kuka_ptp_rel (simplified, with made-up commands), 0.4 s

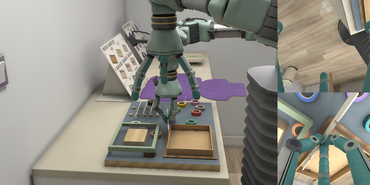R joints 88 22 -96 98 -125 101 45, 489 -63 84, 0 -1 -100, -100 0 0, 0, tips 0 -9 147, 6 4 146, -6 4 146. L joints 116 46 -98 90 -116 125 -89, 509 287 309, 0 0 -100, 0 -100 0, 142, tips 0 82 147, 71 -41 147, -71 -41 147. Torso joints 345. Base. Camera 529 1103 578, 5 -95 -32, -100 -4 -4

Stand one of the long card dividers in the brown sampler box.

R: PTP_REL {A1 -2.22, A2 -7.44, A3 1.47, A4 2.01, A5 -2.97, A6 2.39, A7 7.30}
R: GRIP(1.7)
L: PTP_REL {A1 -0.12, A2 -0.02, A3 0.04, A4 0.08, A5 -0.02, A6 -0.09, A7 0.14}
SET_torso({t1 0.9})
